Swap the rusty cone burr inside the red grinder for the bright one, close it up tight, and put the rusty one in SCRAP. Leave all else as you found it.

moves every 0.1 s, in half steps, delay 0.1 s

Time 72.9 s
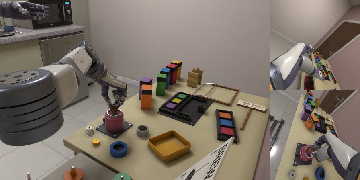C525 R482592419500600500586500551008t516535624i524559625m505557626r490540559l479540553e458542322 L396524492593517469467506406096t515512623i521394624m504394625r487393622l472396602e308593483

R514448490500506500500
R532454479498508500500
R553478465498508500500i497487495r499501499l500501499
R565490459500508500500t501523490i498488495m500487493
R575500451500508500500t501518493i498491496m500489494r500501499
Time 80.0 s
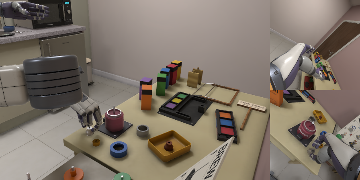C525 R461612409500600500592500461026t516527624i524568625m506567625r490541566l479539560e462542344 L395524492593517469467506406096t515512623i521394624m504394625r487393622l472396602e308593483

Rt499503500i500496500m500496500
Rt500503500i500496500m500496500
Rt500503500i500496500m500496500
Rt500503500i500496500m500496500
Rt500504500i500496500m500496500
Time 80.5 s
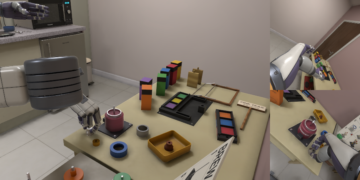C525 R461613409500600500592500461016t515531624i524562625m506561625r490541566l479539560e462542344 L395523492593517469467506406096t515512623i521394624m504394625r487393622l472396602e308593483

Rt500501500i500496500m500495500
Rt500502500i499500500m500499500
Rt501508498i499498499m500498498r500500499l500501498
Rt501514495i499496498m500496497r500500497l501500497
Rt501514495i499494498m500495497l501500497
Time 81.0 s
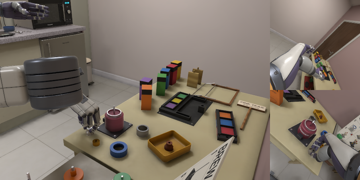C525 R461613409500600500592500461013t515532625i523560625m506559625r490541566l479539559e462542344 L395523492593517469467506406096t515512623i521394624m504394625r487393622l472396602e308593483

R500496500500494500500t501513496i499493498m500493498r500500497l501500497
R500490500500484500500r500500497
R500480500502472500500m500493497r500500497l500500498
R500466500502464500500r500500497l500500498
R500450500500458500500
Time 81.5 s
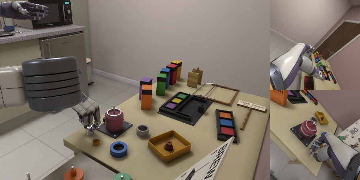C525 R461611409500600500595500469010t516534624i524560625m507558625r490540561l479539555e462542341 L396523492593517469467506406096t515512623i521394624m504394625r487393622l472396602e308593483

R500432500500456500500r500501497l500501498
R504420502500454500500
R512406504500454500500e487482440
R526410512500454500500r499501498l500501499
R546424521500456500500
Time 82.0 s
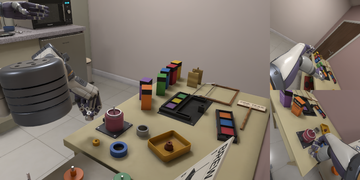C525 R462593410500600500600500508010t516534624i524559625m507558625r490541557l479540552e459538326 L396523492593517469467506406096t515512623i521394624m504394625r487393622l472396602e307593483

R561452527500456500500
R567476529500454498500
R563492529500454498500
R556502525500454498500
R544508521500458500500
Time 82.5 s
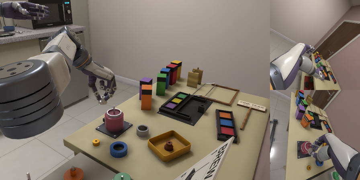C525 R475585415500600500592500540010t516534624i524559625m507558625r490542556l478541552e458540322 L396524492593517469467506406096t515512623i521394624m504394625r487393622l472396602e307593483

R534514515502462500500
R524514510502470500500
R514512504502480500500
R504508502500490500500
hold
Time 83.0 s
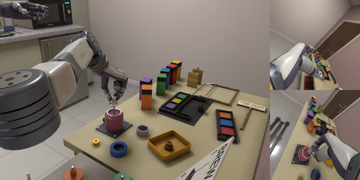C525 R482587419500600501577500564010t516534624i524559625m507558625r490542556l478541552e457543319 L396523492593517469467506406096t515512623i521394624m504394625r487393622l472396602e307593483

hold
hold
R500502500
R500506500
R500512500
R498516500
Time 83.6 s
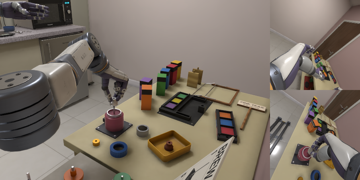C525 R482588419500600500576500565010t516534624i524559625m507558625r490542556l478541552e457543319 L396523492593517469467506406096t515512623i521394624m504394625r487393622l472396602e307593483

R498516500
R500514500
R500510500t500512496m499493497r500501500l500501499
R500506500
hold
